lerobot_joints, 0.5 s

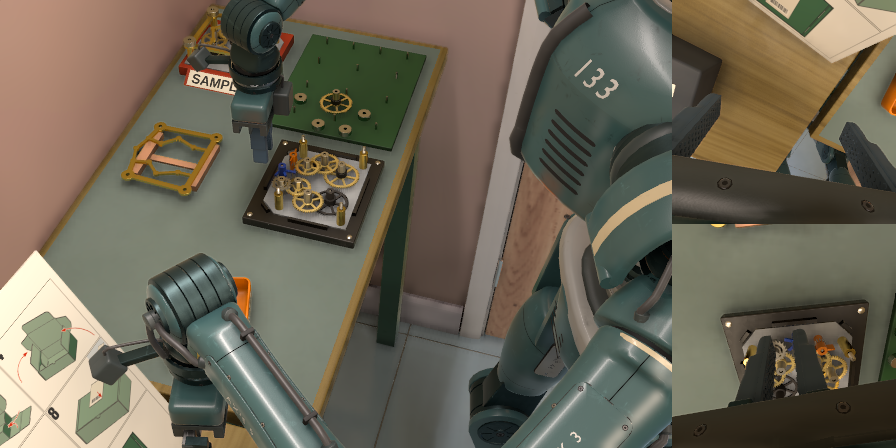R joints 87 52 -111 99 85 -68 56, 448 -271 83, -2 0 -100, -14 -99 0, 18. L joints 56 42 -61 102 67 -99 51, 456 205 137, 0 0 -100, 0 -100 0, 110. Torso joints 503. Base. Camera 331 665 940, 1 -68 -73, -100 -3 1
{"right_j1.pos": 86.9, "right_j2.pos": 52.3, "right_j3.pos": -111.0, "right_j4.pos": 98.9, "right_j5.pos": 85.0, "right_j6.pos": -67.9, "right_j7.pos": 55.7, "right_grip.pos": 16, "left_j1.pos": 56.5, "left_j2.pos": 42.4, "left_j3.pos": -60.8, "left_j4.pos": 101.9, "left_j5.pos": 67.2, "left_j6.pos": -99.5, "left_j7.pos": 51.3, "left_grip.pos": 100, "t1.pos": 503.0, "forward.pos": 0.0, "left.pos": 0.0, "turn_left.pos": 0.0}

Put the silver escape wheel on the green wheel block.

{"right_j1.pos": 86.6, "right_j2.pos": 52.2, "right_j3.pos": -113.5, "right_j4.pos": 105.1, "right_j5.pos": 81.8, "right_j6.pos": -65.9, "right_j7.pos": 60.7, "right_grip.pos": 16, "left_j1.pos": 56.6, "left_j2.pos": 42.4, "left_j3.pos": -60.8, "left_j4.pos": 102.0, "left_j5.pos": 67.3, "left_j6.pos": -99.5, "left_j7.pos": 51.3, "left_grip.pos": 100, "t1.pos": 502.2, "forward.pos": -0.2, "left.pos": 0.0, "turn_left.pos": 0.0}
